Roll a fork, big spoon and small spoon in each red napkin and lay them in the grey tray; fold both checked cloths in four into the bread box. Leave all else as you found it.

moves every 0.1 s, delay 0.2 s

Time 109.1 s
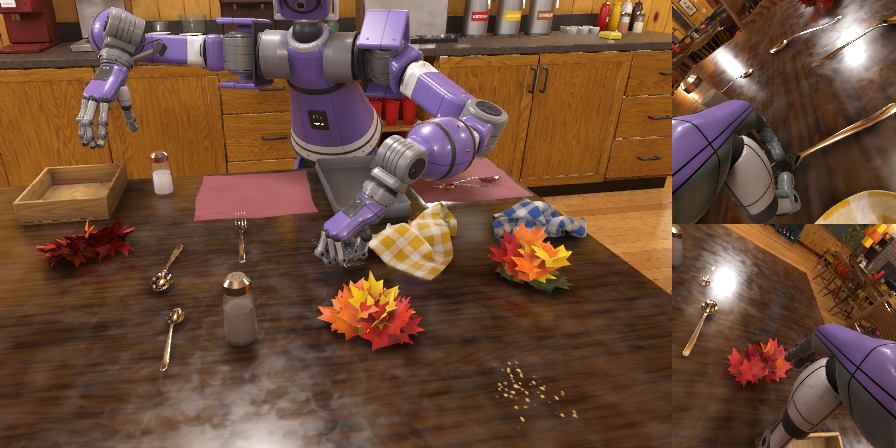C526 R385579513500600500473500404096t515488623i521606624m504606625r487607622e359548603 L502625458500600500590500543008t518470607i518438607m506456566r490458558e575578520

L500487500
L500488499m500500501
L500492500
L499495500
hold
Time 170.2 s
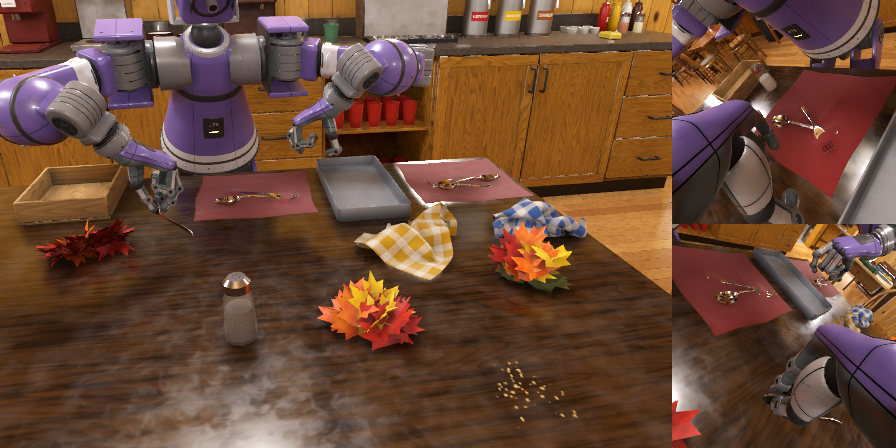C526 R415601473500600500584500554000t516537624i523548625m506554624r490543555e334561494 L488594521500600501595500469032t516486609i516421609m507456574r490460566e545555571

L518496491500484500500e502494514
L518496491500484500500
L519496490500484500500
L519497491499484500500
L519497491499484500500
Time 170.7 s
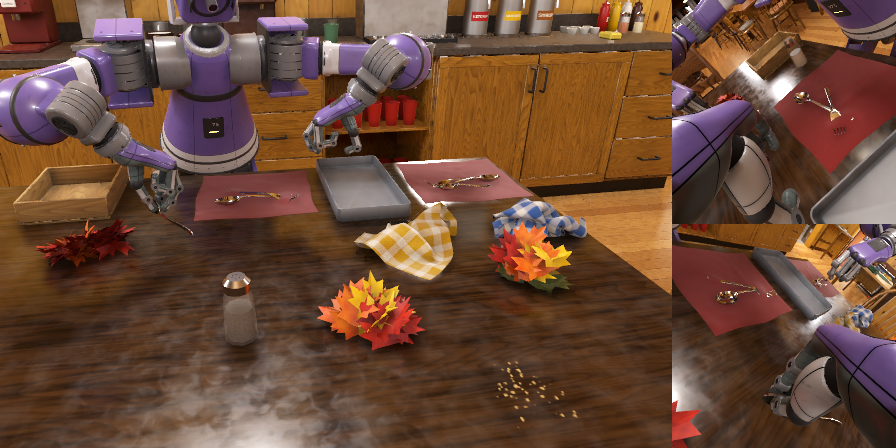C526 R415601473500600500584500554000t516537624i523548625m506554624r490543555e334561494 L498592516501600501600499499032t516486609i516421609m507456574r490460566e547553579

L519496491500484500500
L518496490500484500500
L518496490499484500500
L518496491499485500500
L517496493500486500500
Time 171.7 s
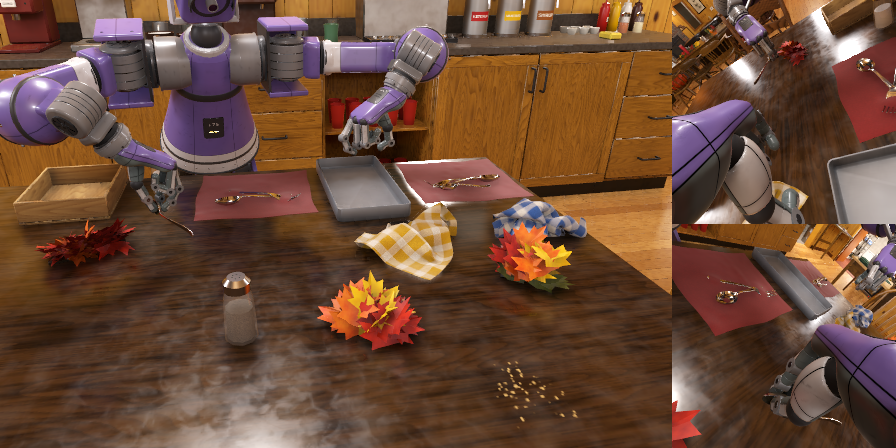C526 R415601473500600500584500554000t516537624i523548625m506554624r490543555e334561494 L515589507500600500588500548032t516486609i516421609m507456574r490460566e547552587

hold
hold
R502500503500499500500
R504501507500497500500
R507501513500495500500
R509501519500493499500
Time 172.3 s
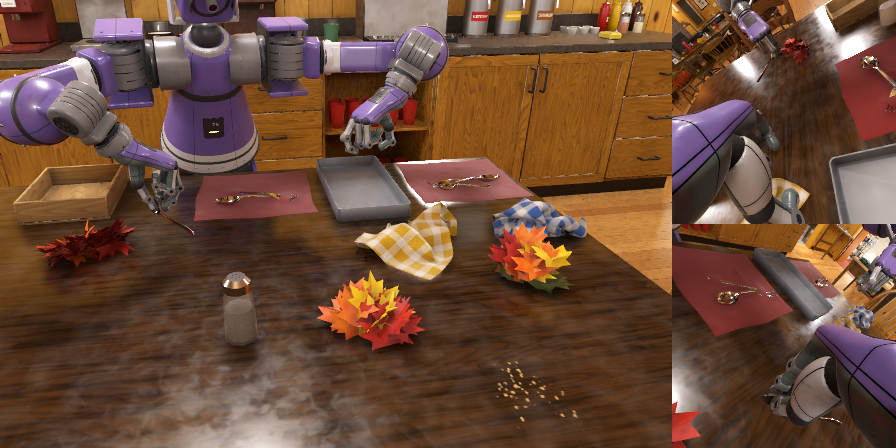C526 R416601474500600500584500555000t516537624i523548625m506554624r490543555e334561494 L516588507501600500587499549032t516486609i516421609m507456574r490460566e547552587

R513502525499490499500e505500497
R516503530499488499500e509500495
R517502533499487499500e511501494
R517503534500487499500
R517503534500487498500
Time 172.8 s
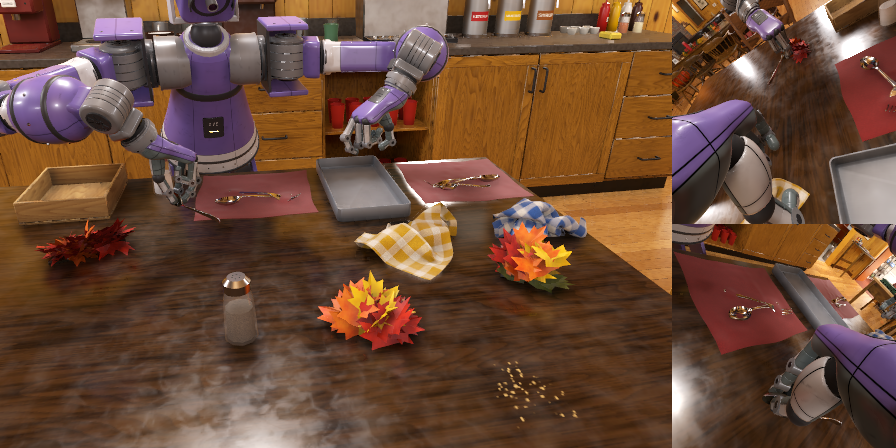C526 R421602484501600498575500566000t516537624i523548625m506554624r490543555e337561492 L516588507501600500587499549032t516486609i516421609m507456574r490460566e547552587

R518503535500486498500
R518502534499486498500
R518502534499486499500
R517503534499487499500e525502491
R517503534500487499500e526500491
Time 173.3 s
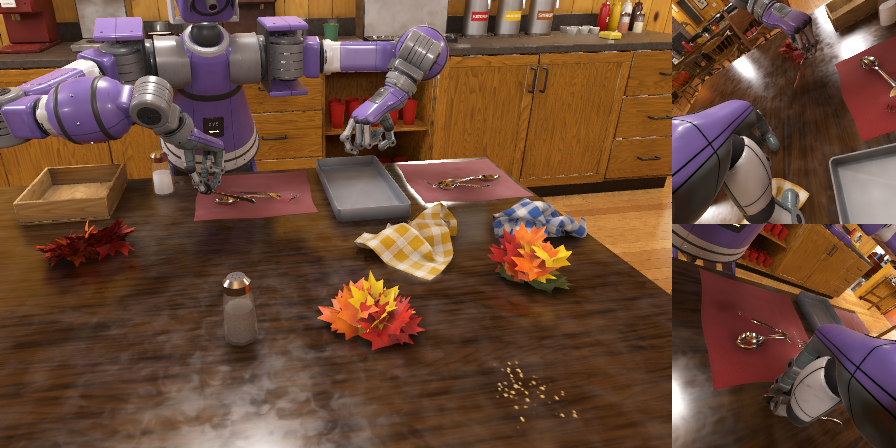C526 R432604504505600497554499584000t516537624i523548625m506554624r490543555e346564488 L516588507501600500587499549032t516486609i516421609m507456574r490460566e547552587

R518503535500487498500e528502492
R518503534499487498500e532506494
R515505530499488499500e530508496
R513507527500490499500e527506497
R512510524500492499500
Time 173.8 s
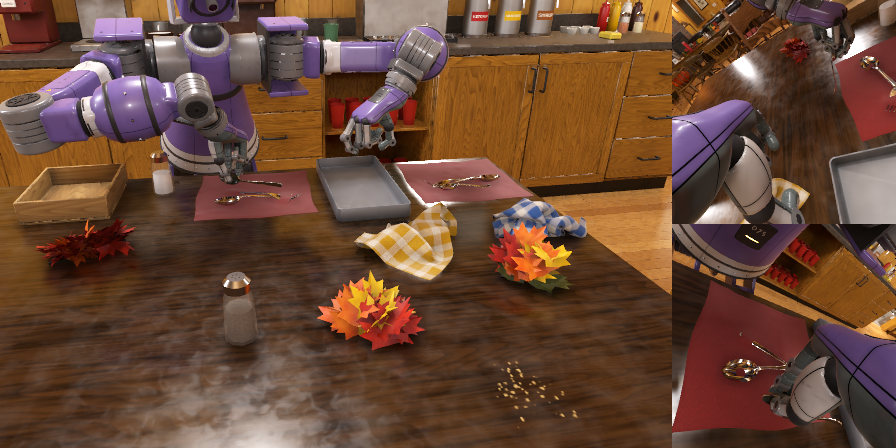C526 R441606522507600497532500595000t516537624i523548625m506554624r490543555e361566483 L516588507501600500587499549032t516486609i516421609m507456574r490460566e547552587

R510511520500493499500
R508513517500495498500
R507515514500496499500
R506515512500496499500
R505514511500497499500
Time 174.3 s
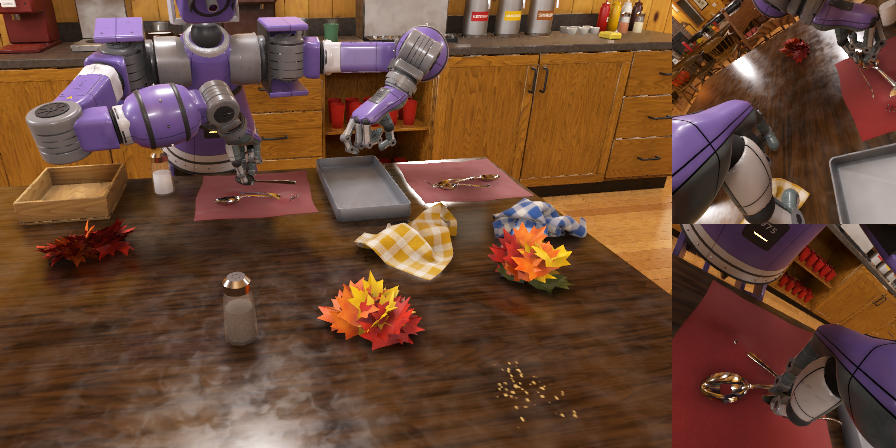C526 R447612533509600498520500598000t516537624i523548625m506554624r490543555e373570483 L516588507501600500587499549032t516486609i516421609m507456574r490460566e547552587

R504514509500498499500
R503512506
R502510503500499500500
R501507501
R500505500
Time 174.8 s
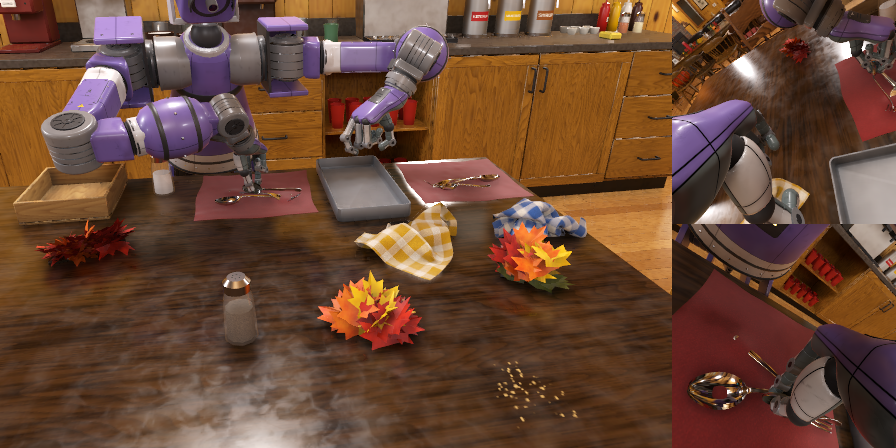C526 R449619538510599498516500599000t516537624i523548625m506554624r490543555e377575484 L516588507501600500587499549032t516486609i516421609m507456574r490460566e547552587

hold
hold
R500501500
hold
hold
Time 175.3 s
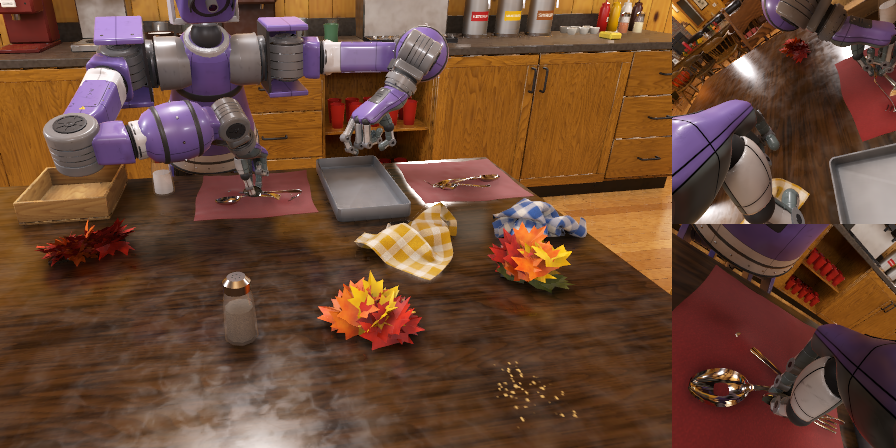C526 R450621538510599498515500599000t516537624i523548625m506554624r490543555e378576484 L516588507501600500587499549032t516486609i516421609m507456574r490460566e547552587

Rt503508498i499494498
Rt501503499i500498499m500499499
R500499500t500499500i500501500m500501500
Rt500499500m500502500
Rt500499500i500503501m500503501
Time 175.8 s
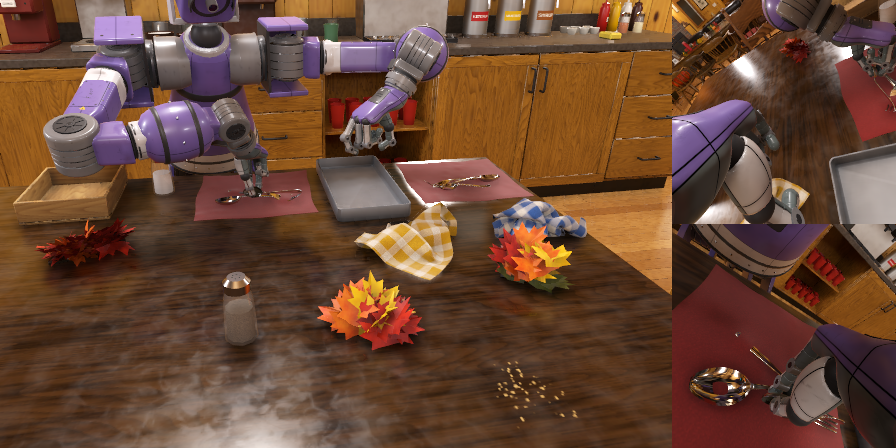C526 R450621538510599498515500599000t515536624i524548625m507554624r490543555e378576484 L516588507501600500587499549032t516486609i516421609m507456574r490460566e547552587

Rt501499500i501507502m500503500
Rt501495500i501509501m500506501r500499502
Rt500489500i500520499m500510501r500499505
Rt500491500i500516499r500499505
Rt500496500i500511499r500499505
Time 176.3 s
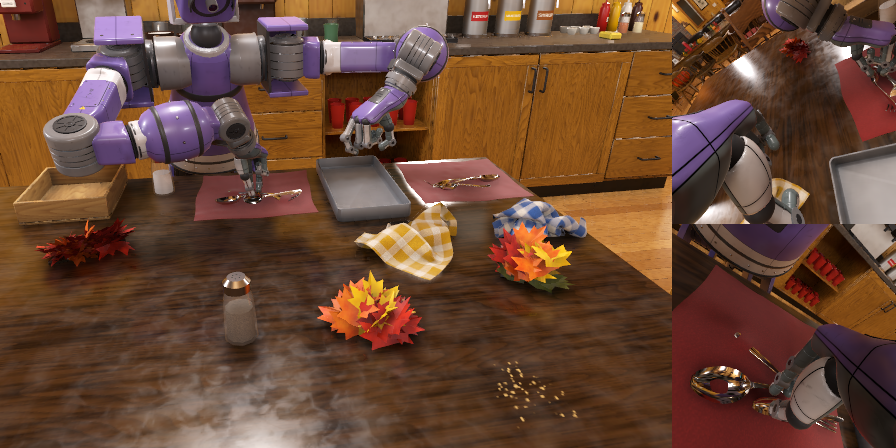C526 R450621538510599498515500599011t516531624i524554626m507560624r490543557e378576484 L516588507501600500587499549032t516486609i516421609m507456574r490460566e547552587

Rt500501500m500502500r500499505
Rr500499504
Rr500499503
Rr500499502
hold
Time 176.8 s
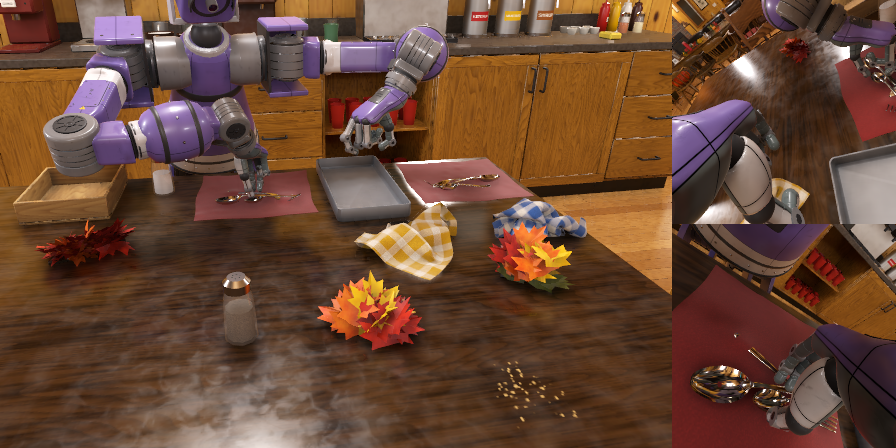C526 R450621538510599498515500599026t515526624i523567625m507567625r490541564e378576484 L516588507501600500587499549032t516486609i516421609m507456574r490460566e547552587

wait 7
R500498500t500494500i500506500m500507500
R500496500t500488500i500512500m500512500
R500493500
R499491501500499500500
R499489502500497501500
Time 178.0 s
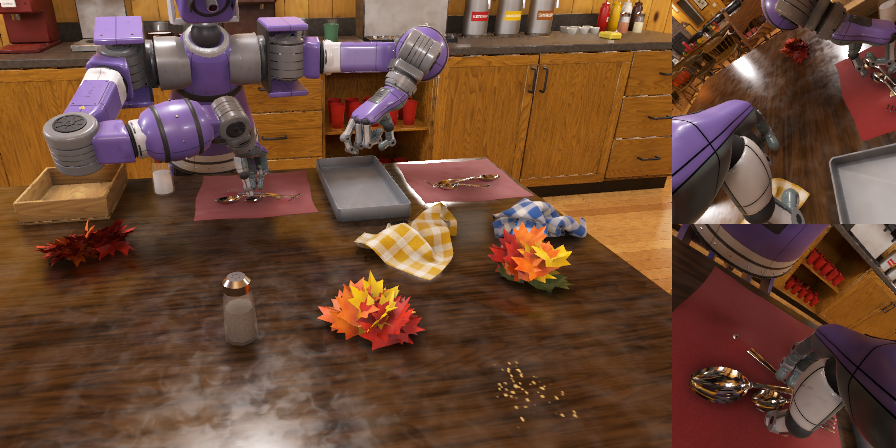C526 R450620538510599498515500599042t515518624i524576625m507576625r490540566e378576484 L516588507501600500587499549032t516486609i516421609m507456574r490460566e547552587

R499487503500495503500m500502500
R498487505500492504500t500494500i500506500m500507500e515488498
R497488507500489505500t500488500i500512500m500512500
R496490507500489505500t500486500i500514500m500513500
R497492506500491504500
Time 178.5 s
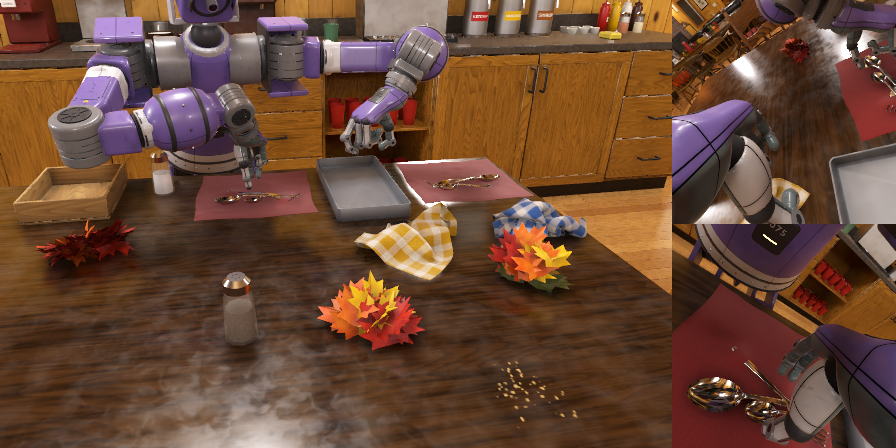C526 R449613539506600499506501600056t515511624i524582625m507583625r490540566e381572483 L516588507501600500587499549032t516486609i516421609m507456574r490460566e547552587

R498494504500493503500i500504500
R499496502500496502500
hold
hold
hold
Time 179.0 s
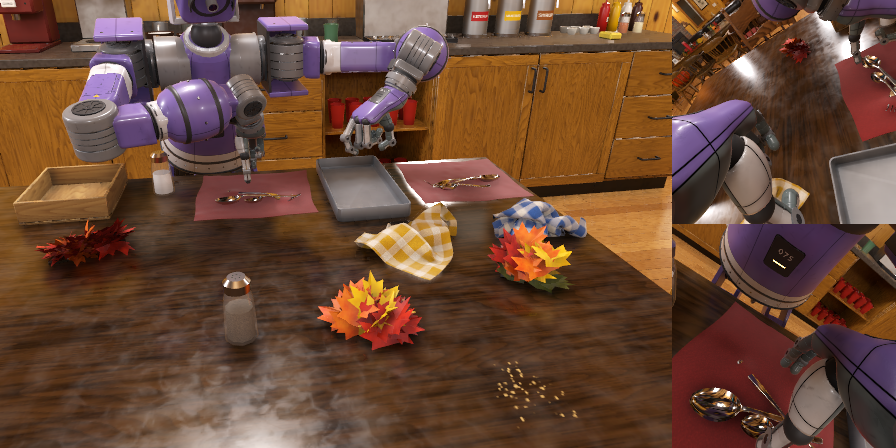C526 R447610542501600500492501600080t515499624i524594625m507594625r490540566e388569483 L516588507501600500587499549032t516486609i516421609m507456574r490460566e547552587

R500501501499500500500
R500503501497501500500
R500505501496502500500
R500506500495502500500
R499506500494502500500
R499506500494502500500
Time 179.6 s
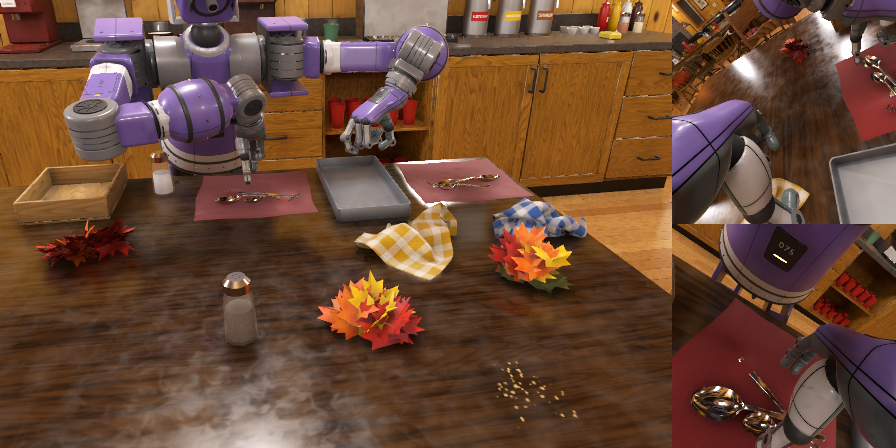C526 R447611542500600495494505600080t515499624i524594625m507594625r490540566e389568483 L516588507501600500587499549032t516486609i516421609m507456574r490460566e547552587

R500505501494502500500
R500505501494502500500
R500506500495502499500
R500506500495502499500
R499506500495502500500
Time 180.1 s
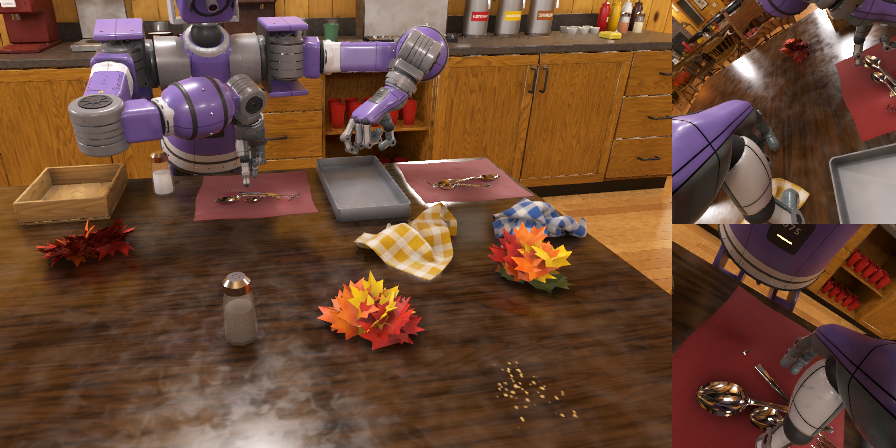C526 R447614542500599484498516599080t515499624i524594625m507594625r490540566e391566483 L516588507501600500587499549032t516486609i516421609m507456574r490460566e547552587

R499506500496501500500
R500506500497501500500e503496500
R500506501498501500500
R500506501498500500500
R500505500
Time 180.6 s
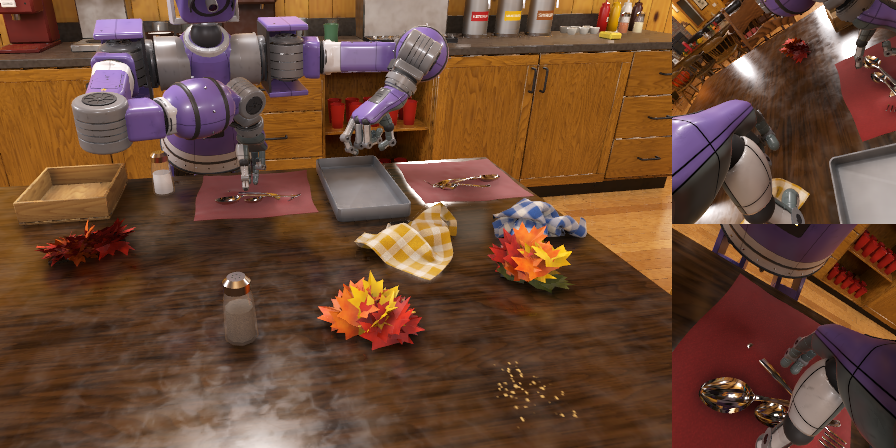C526 R447618541500597477501523597080t515499624i524594625m507594625r490540566e392565484 L516588507501600500587499549032t516486609i516421609m507456574r490460566e547552587

R500505500
R500506500
R500506499
R500505498
R500503496
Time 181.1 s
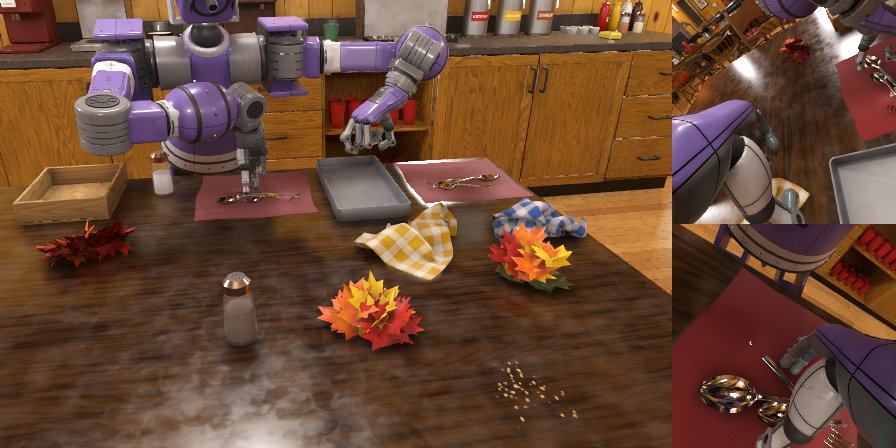C526 R447621541500597476500524597080t515499624i524594625m507594625r490540566e393566484 L516588507501600500587499549032t516486609i516421609m507456574r490460566e547552587

R500502495
R501500494
R501500495
R501500495
R500500494
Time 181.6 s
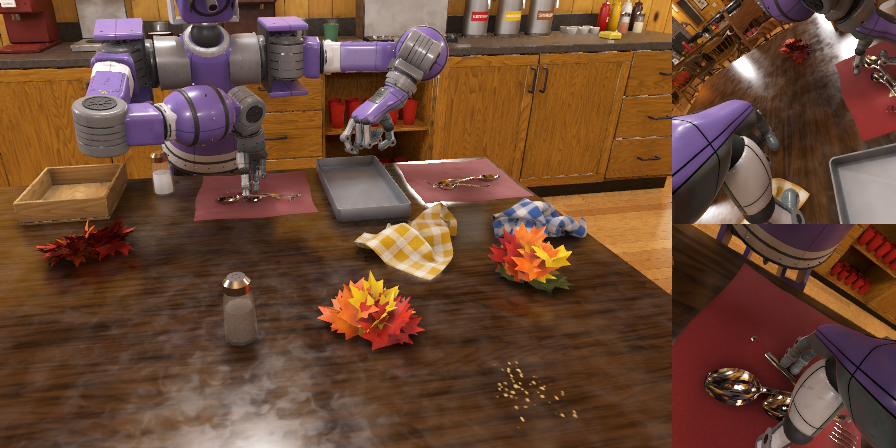C526 R447622539500597476501524597080t515499624i524594625m507594625r490540566e392567484 L516588507501600500587499549032t516486609i516421609m507456574r490460566e547552587

R500500494
R501500494
R501500494
R501500495
R501500496
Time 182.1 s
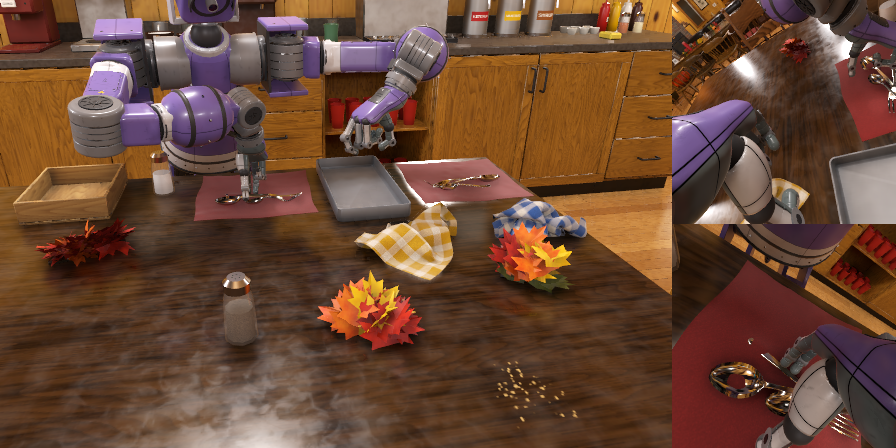C526 R447622536500597476500524597080t515499624i524595625m507594625r490540566e390567483 L516588507501600500587499549032t516486609i516421609m507456574r490460566e547552587

hold
R500500499
hold
hold
hold
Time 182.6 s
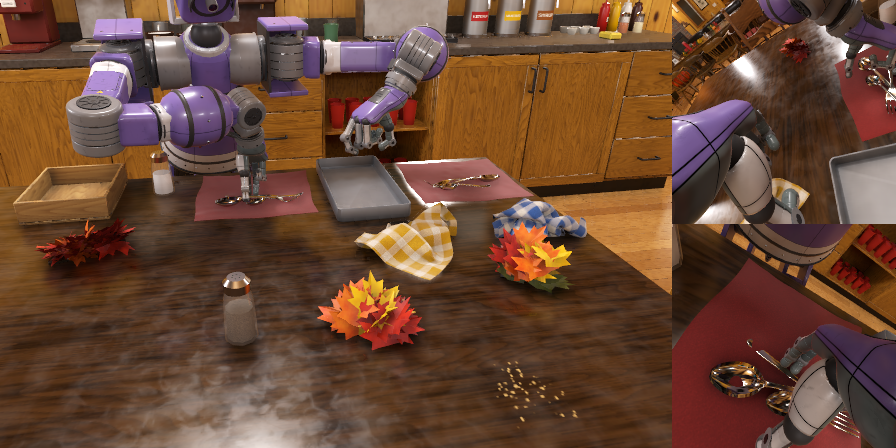C526 R447622535500597476500524597080t515499624i524595625m507594625r490540566e390567483 L516588507501600500587499549032t516486609i516421609m507456574r490460566e547552587

hold
hold
hold
hold
hold
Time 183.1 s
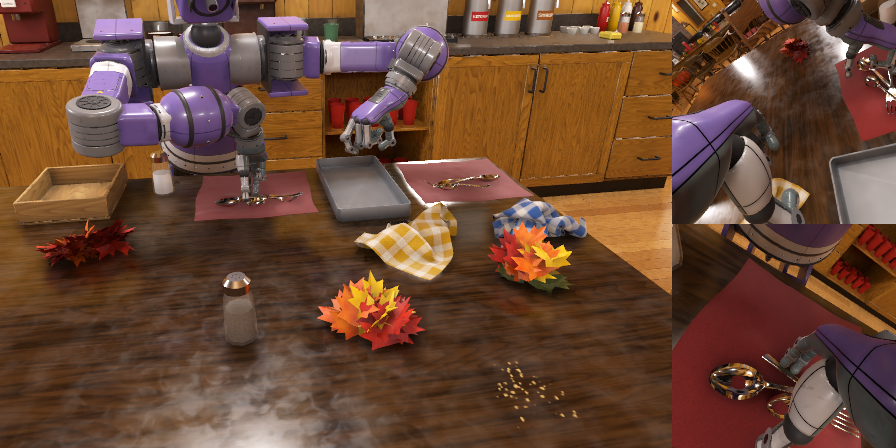C526 R447622535500597476501524597080t515499624i524594625m507594625r490540566e390567483 L516588507501600500587499549032t516486609i516421609m507456574r490460566e547552587

R500499500t500504500i500496500m500497500
R500496501i500497500m500498500 L499500501
R499492501t500509501i500495501m500496500r500500498 L498500501
R499489502500501500500t500514501i500493501m500493500r500500497 L497500502
R499486501501503500500t500514500i500492500m500492500r500500497 L496500503
R499484499502504499500t500496499i500501499m499500500r500500502 L494501504
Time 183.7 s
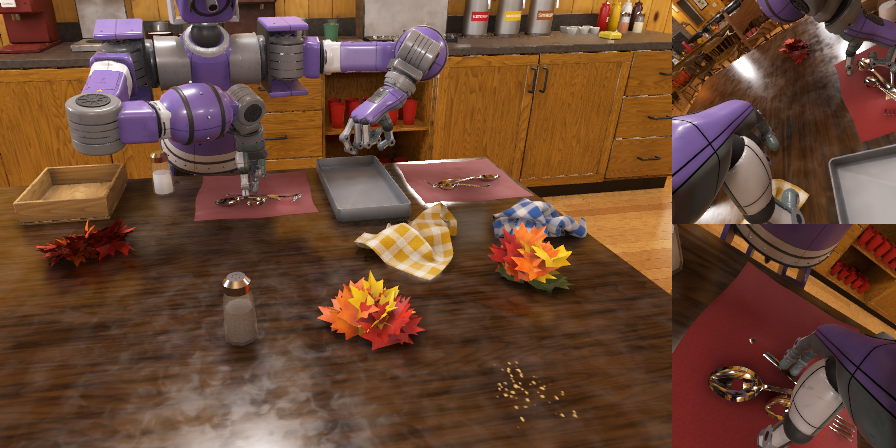C526 R447619535500597476501524597070t515505625i524590626m507591625r490540565e390566483 L515588507501600500587499549032t516486609i516421609m507456574r490460566e547552587

R498483497503507499500m500503500 L491502506
R497484495505509499500 L489503507
R497486493506512499500i500501500 L489504508
R497488491506513498500e477496498 L488505509
R497488491506514498500 L488505510
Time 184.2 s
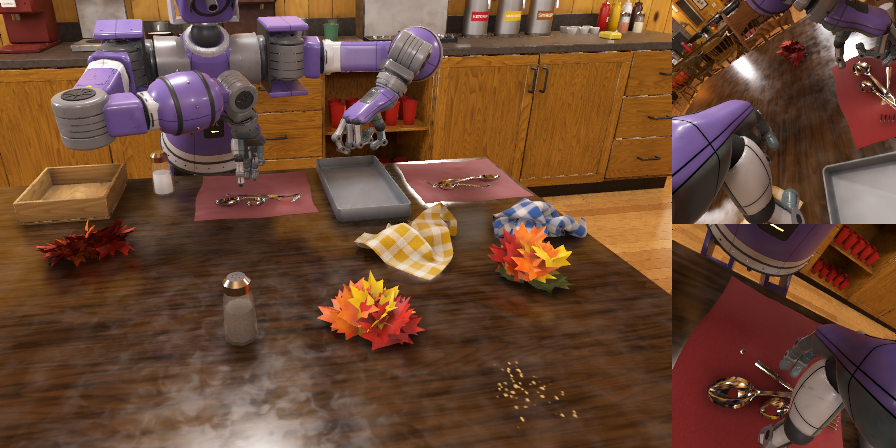C526 R446611534499598481513519597069t515505624i524589625m506589625r490540566e385563482 L511589510501600500587499549032t516486609i516421609m507456574r490460566e547552590

R496488490506515499500 L487505510
R496488491507514499500 L488505510
R497488490507514498500 L488505509
R497489491506515498500 L488505509500500501500
R496492492504515499500 L489505509
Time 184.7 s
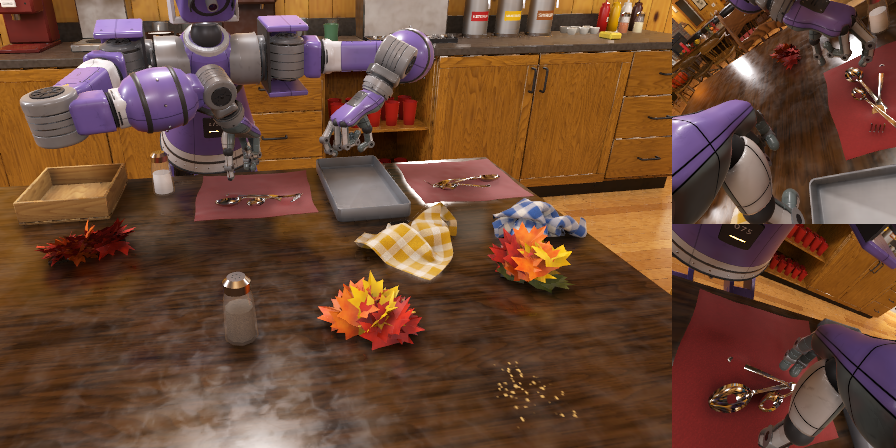C526 R444605530499600493538507592070t515504624i524589625m507589625r490540566e373562482 L504592515501600500587499549032t516486609i516421609m507456574r490460566e547552594

R496494493503515499500 L490504508500499500500
R496495493502515499500 L491504507
R497496493501516500500 L493504506500498500500
R497497494500516500500 L494504506
R497498494500516500500e484493503 L494503506500498500500
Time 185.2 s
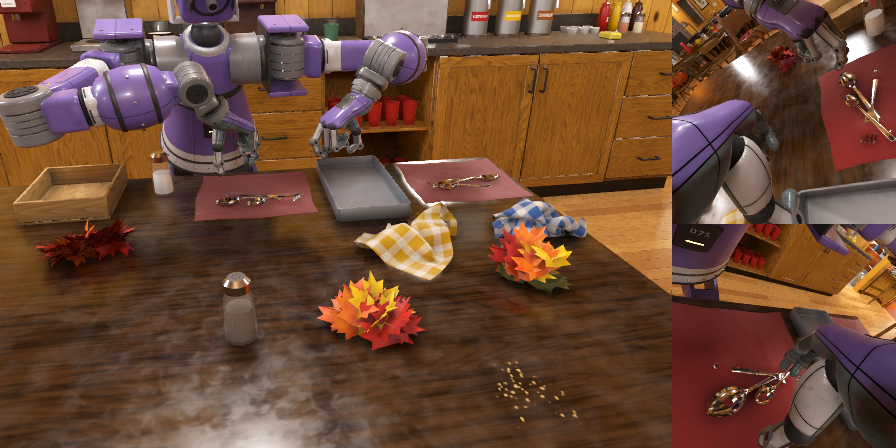C526 R442601526500600500562500578070t515504624i524589625m507589625r490540566e361562483 L499594519501600500587500550032t516486609i516421609m507456574r490460566e546552597

R497499494500516500500e484492503 L493503506
R497499494500516500500 L494503506500498500500
R496499495500515500500 L494504506
R496498494500515500500 L494504506500498501500
R497498494500515500500 L494503506
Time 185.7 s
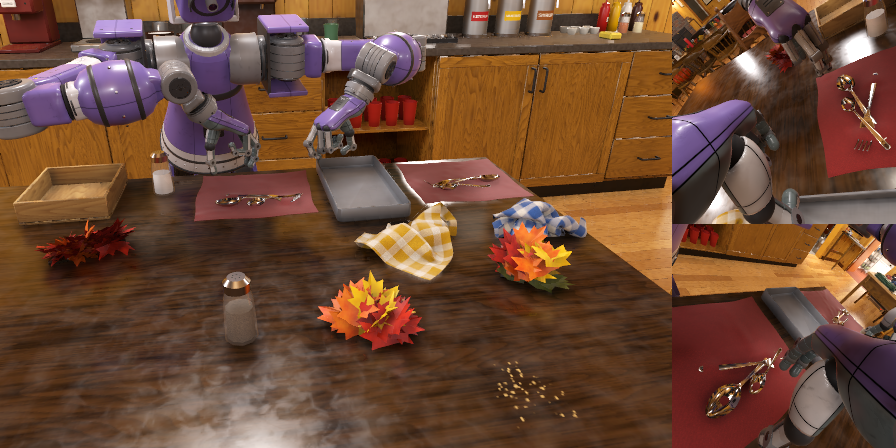C526 R441600523500600500582500557070t515504624i524589625m507589625r490540566e353559485 L496596523501600500585500553032t516486609i516421609m507456574r490460566e546552600

R497498495500515500500 L494503505500499500500
R497498494500515500500 L494503505500499500500
R497499495500513500500 L495503505500498500500
R498499496500510499500 L496502504
R499499498500507500500 L497502502
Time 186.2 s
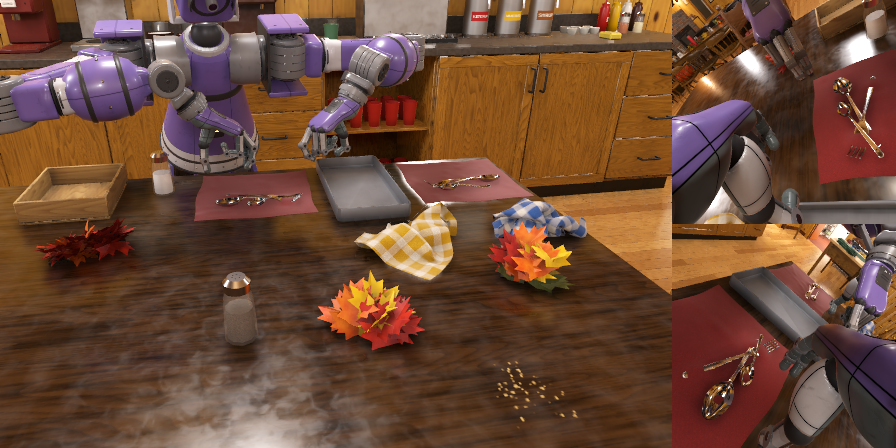C526 R439599520500600500595500532070t515504624i524589625m507589625r490540566e347558487 L493598526500600500583500555032t516486609i516421609m507456574r490460566e545552603

R499500498500504500500 L498501501
hold
L500500501
hold
hold
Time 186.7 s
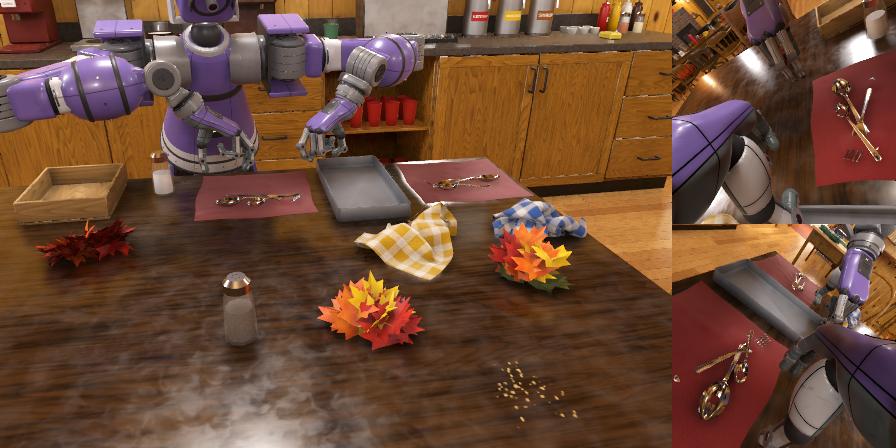C526 R438599519500600500597500524070t515504624i524589625m507589625r490540566e345558488 L492599527500600500583500556032t516486609i516421609m507456574r490460566e545552604

hold
L500500499
R500500499 B499500500
R500500498 L500500498 B498501500
R500499498 L500500498 B497501499
R501499497 L501500497500499500500 B497501499
R500500496 L501500496 B496501499
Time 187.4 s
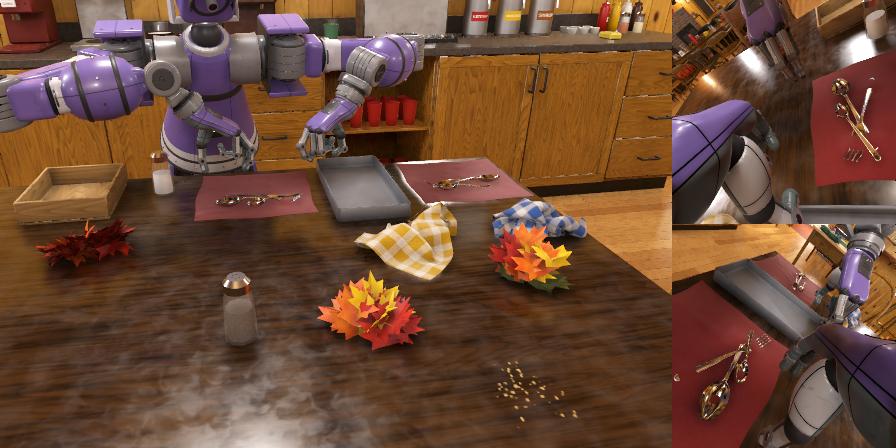C526 R438599519500600500597500524070t515504624i524589625m507589625r490540566e345558488 L492599527500600500583500556032t516486609i516421609m507456574r490460566e545552604

R500501495 L500500495 B496502499
R501500495 L500500495 B495502499
R501500494 L501500495 B494502499
R500500493 L501500494 B493502499
R500500493 L500500494 B493502499
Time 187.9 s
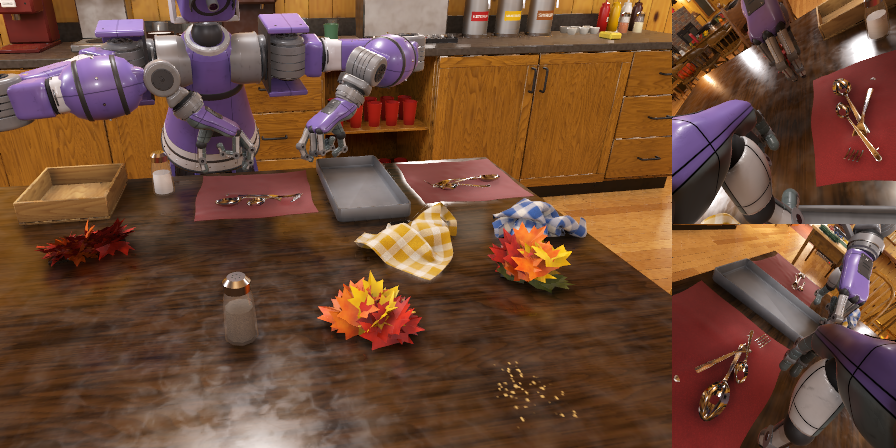C526 R438599519500600500597500523070t515504624i524589625m507589625r490540566e344558491 L492599526500600500583500556032t516486609i516421609m507456574r490460566e546552604

R501500492 L500500493 B492503498
R501500491 L501500492 B491503498
R501500491e499496500 L501500491500499500500 B491503498
R501500491499499500500 L500500491 B490503498
R501500489 L501499490 B490503498
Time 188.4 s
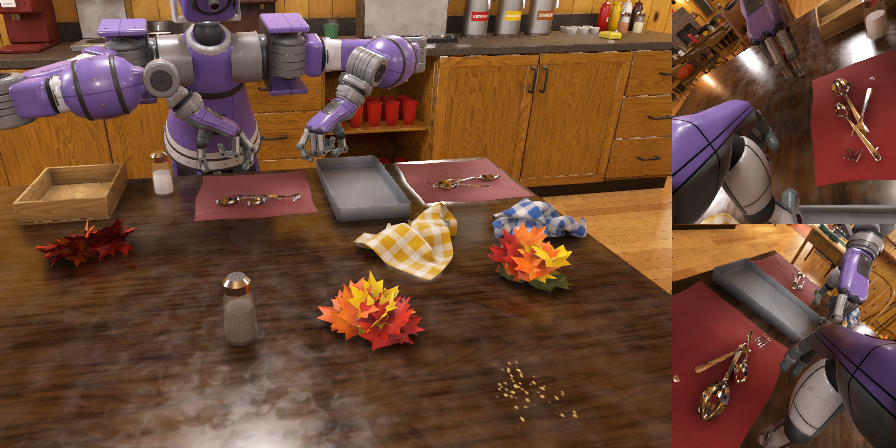C526 R438599519500600500597500523070t515504624i524589625m507589625r490540566e343558496 L492599527500600500583500556032t516486609i516421609m507456574r490460566e547553603

R501499489 L501499490 B489504498
R501500489 L501500490e501499490 B489504498
R501500488 L501501489499499500500e500499490 B488504497
R501500487500499500500 L501500488e500500490 B488504497
R501500487 L501500488e500499488 B487504497
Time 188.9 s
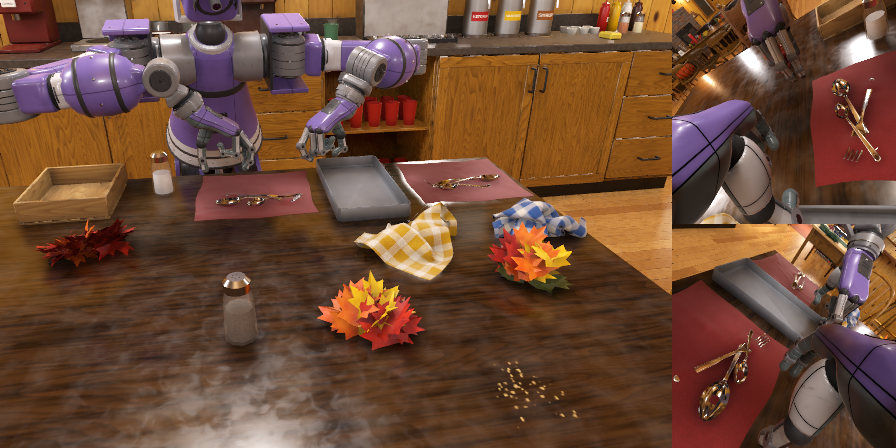C526 R438599519500600500597500523070t515504624i524589625m507589625r490540566e342557502 L492599527500600500583500556032t516486609i516421609m507456574r490460566e547554603

R502500487 L501500487e500501488 B486504498
R501500486 L501500487500499500500e500501488 B485505497
R501500485500499500500 L501500487 B485505497
R502500485 L502499487 B486505497
R502500485 L501500486 B485505497
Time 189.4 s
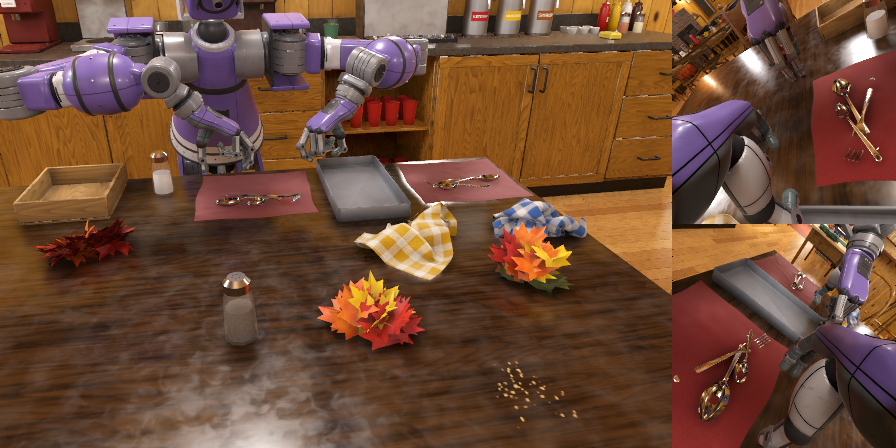C526 R438598519500600500597500523070t515504624i524589625m507589625r490540566e342557510 L491599527500600500583500556032t516486609i516421609m507456574r490460566e547554603

R501500485 L501500485500499500500 B485505497
R501500485500499500500 L501500486 B484505497
R501500483 L501500485 B484505497
R502500484 L501500485 B484505497
R502500483 L501500485500499499500 B484506496
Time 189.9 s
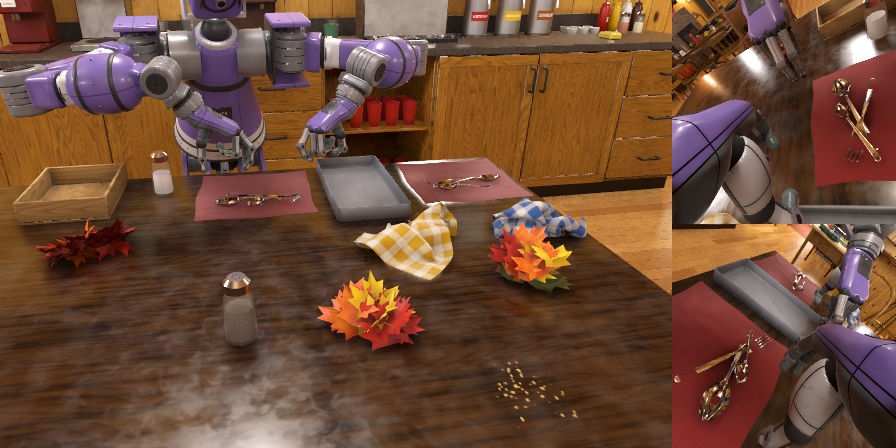C526 R438599519500600500597500523070t515504624i524589625m507589625r490540566e342558519 L491599527500600500583500556032t516486609i516421609m507456574r490460566e547555603

R501500483500499500500 L501500485 B483506496
R501500484 L502500485499499500500 B483506497
R501500484 L502500484 B483505497
R502500483 L501500484500499500500 B483505496
R502500482500499500500e506496497 L501500484 B483506496
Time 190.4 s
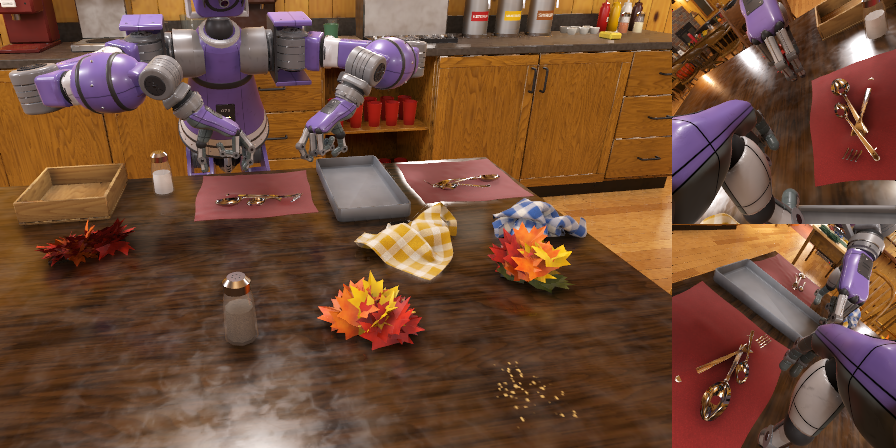C526 R438599519500600500597500523070t515504624i524589625m507589625r490540566e344559528 L491599527500600500583500556032t516486609i516421609m507456574r490460566e546555604

R502500483e506496497 L501500484 B483506497
R502500483 L502500484499499500500 B483506497
R501500482499499500500 L501500484 B483505496
R501500483 L501500485500499500500e496497489 B483505496
R501500483 L501500484 B483506497
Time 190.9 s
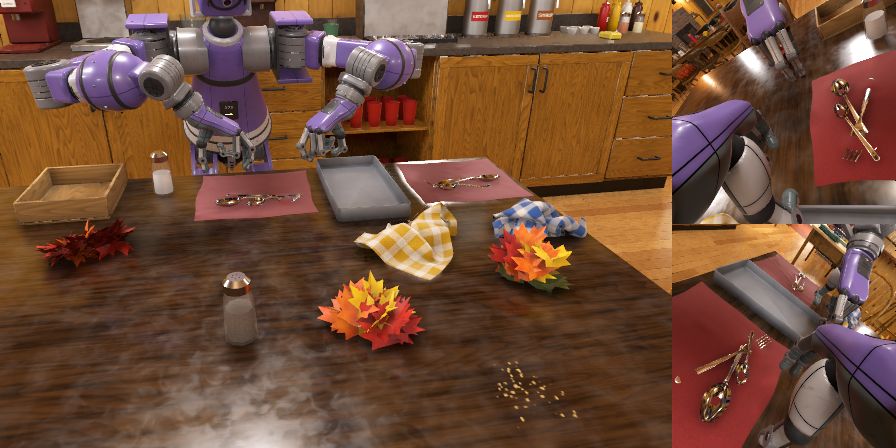C526 R438599519500600501597500523070t515504624i524589625m507589625r490540566e347558537 L491599527500600500583500556032t516486609i516421609m507456574r490460566e544556605

R502500483 L502500484 B483506497
R503499484500499500500 L502500485500499500500 B483506497
R501500483 L501500485 B483505497
R501500484 L501500485 B484505496
R501500484 L501500485499499500500 B484505496
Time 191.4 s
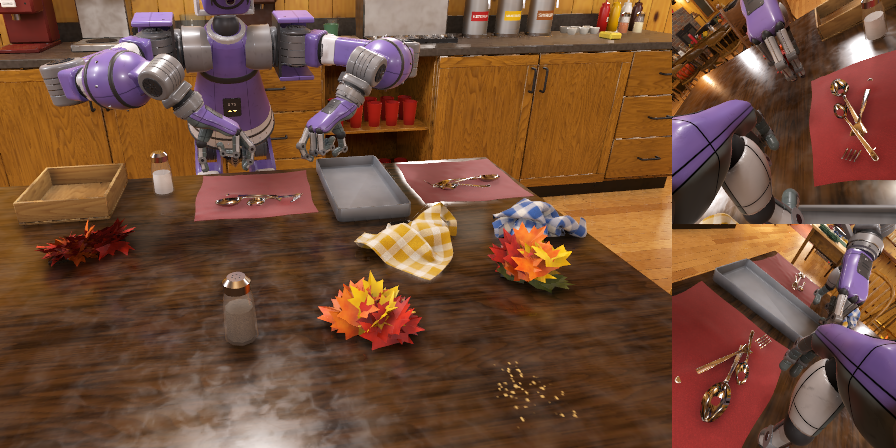C526 R438599519500600500597500523070t515504624i524589625m507589625r490540566e351559545 L492599527500600500583500556032t516486609i516421609m507456574r490460566e542556606

R502501484 L501500485 B484505497
R502500484499499500500 L501500486 B485505497
R501500485 L501500486 B485505497
R501500484 L501500485500499500500 B485505497
R502500486500499500500 L501500486 B485505497
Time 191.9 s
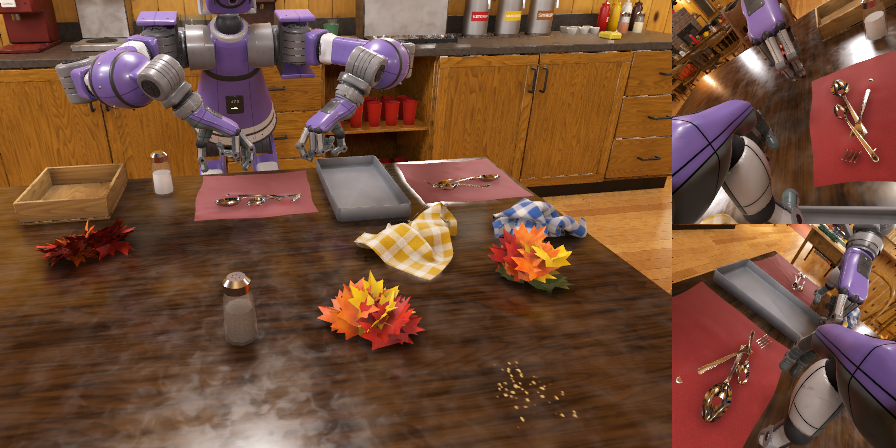C526 R438599520500600500597500523070t515504624i524589625m507589625r490540566e356559553 L491599527500600500583500556032t516486609i516421609m507456574r490460566e539556607

R501499486 L501500488 B486505497
R501500486 L501500487 B486505497
R501500486 L501500487500499499500 B487505497
R502500487 L501500488 B487504497
R501500487e512495497 L501500489 B487504498
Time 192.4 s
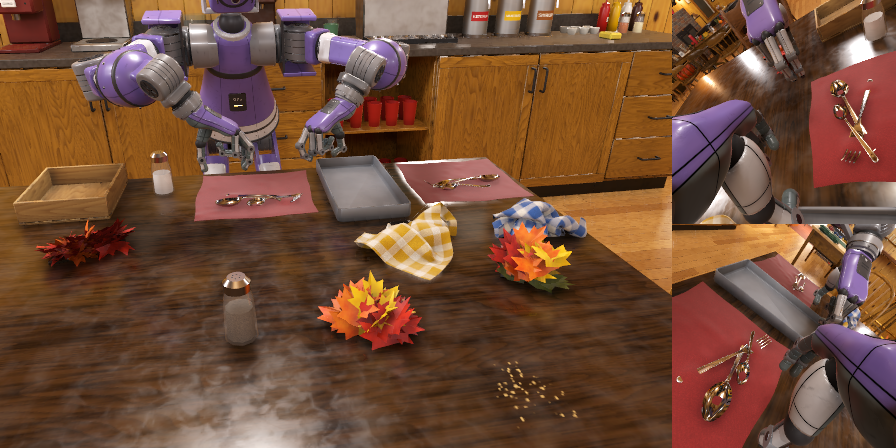C526 R438599520501600500597499523070t515504624i524589625m507589625r490540566e362559561 L491599527500600500583500556032t516486609i516421609m507456574r490460566e535557608

R501500489500499501500e512494498 L500500489 B488504498
R501500489 L501499490499499500500e495496494 B489504498
R502501489 L501500490 B489503498
R500500489 L501500490 B490503498
R500499491 L500500491 B490503498
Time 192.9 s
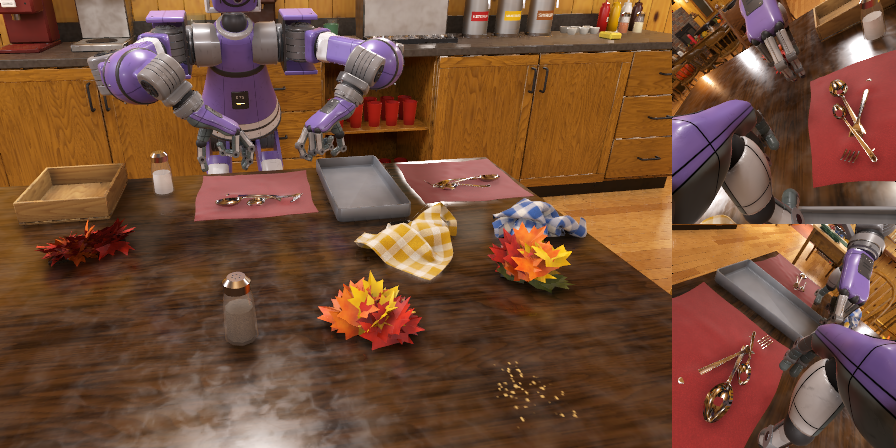C526 R438599520500600500597500523070t515504624i524589625m507589625r490540566e369557566 L491599528500600500583500556032t516486609i516421609m507456574r490460566e532556609

R501500491 L501500491 B491503498
R502500491499499500500 L501500492500499500500 B492503498
R501500492 L500500493 B493503498
R500501493 L501500493 B493502499
R500501494500500500500 L501500494 B493502499
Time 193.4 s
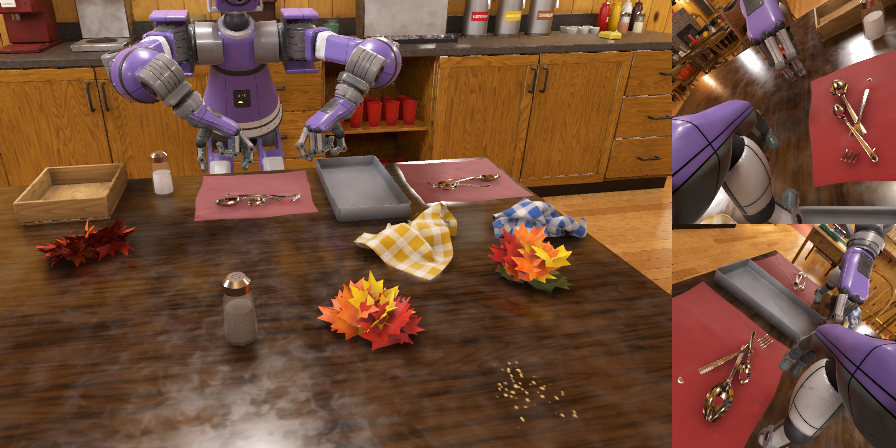C526 R438598520500600500597500523070t515504624i524589625m507589625r490540566e375556571 L491599528500600500583500556032t516486609i516421609m507456574r490460566e528556610

R500500494 L500500495 B494502499
R501500495 L500500496 B495502499
R501500496 L501500496 B496501499
R500500496 L500500496 B496501499
R500500497 L499500497
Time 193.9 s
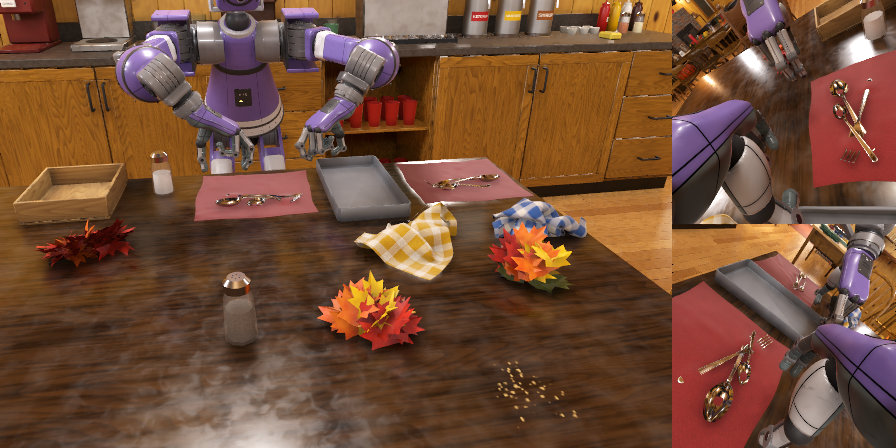C526 R438599520500600500597500523070t515504624i524589625m507589625r490540566e381555575 L491599528500600500583500556032t516486609i516421609m507456574r490460566e526556611

R500500498 L500500498 B498501500
R500500498
B499500499
hold
hold
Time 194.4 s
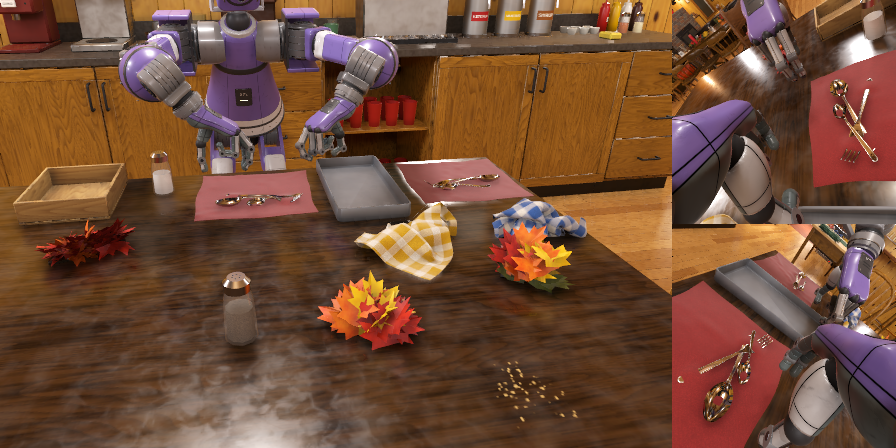C526 R438599520500600500597500523070t515504624i524589625m507589625r490540566e383555576 L491599528500600500583500556032t516486609i516421609m507456574r490460566e525556611

hold
hold
Ri500501500
Rt500496501i499504501m499503501r500499505
Rt500492501i498512501m499509501r499500525
Rt500488500i498511500m498513500r498525550
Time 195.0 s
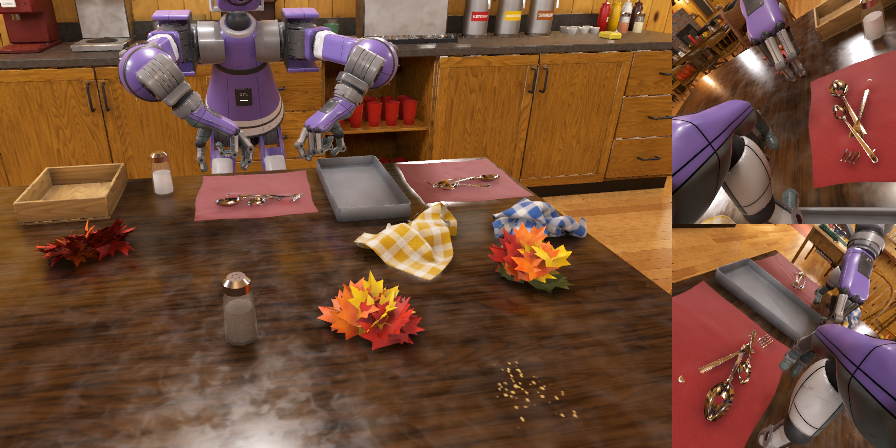C526 R437599520500600500597500523070t515504624i524589625m507589625r490540566e383555577 L491599528500600500583500556032t516486609i516421609m507456574r490460566e524556611

Ri498510498m498513499r497563548
Rt500492498i499505498m499509499r498565528
hold
Rr500515498
hold
